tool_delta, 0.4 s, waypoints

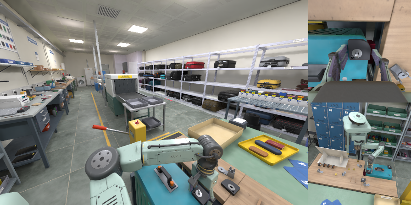R 202 515 320, 0 100 0, 54 0 -84, 68. Base. Head 37 17. Camera 535, 0 29 96, 100 0 0

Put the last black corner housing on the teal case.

R509503476500500500508 B500500500
